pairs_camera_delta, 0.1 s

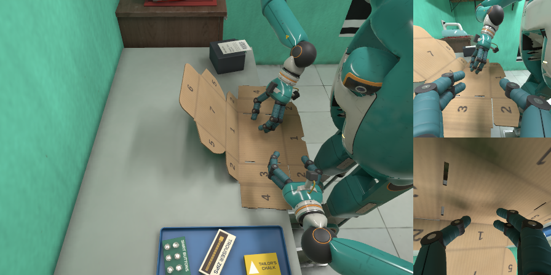R 169 -52 925, -44 78 44, 42 62 -67, 42, tips 0 -29 145, 12 34 149, -12 28 147. L 218 59 755, -3 -66 75, 99 5 9, 61, tips 0 40 145, 12 -38 146, -12 -38 146. Base. Camera 1500, 0 -65 -76

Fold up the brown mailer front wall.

R: position x=-5 y=+5 z=-3 rotation rx=+4.1 ry=+13.2 rz=-0.1 grip=-2 thumb thumb_x=+0 thumb_y=+0 thumb_z=+1 index index_x=+0 index_y=-5 index_z=-2 middle middle_x=+0 middle_y=-1 middle_z=+0 | L: position x=+57 y=+4 z=+19 rotation rx=+3.3 ry=-4.0 rz=-2.4 grip=-1 thumb thumb_x=+0 thumb_y=+0 thumb_z=+0 index index_x=+0 index_y=+0 index_z=+0 middle middle_x=+0 middle_y=+0 middle_z=+0 | base forward=+0 left=+0 turn_left=+0.0
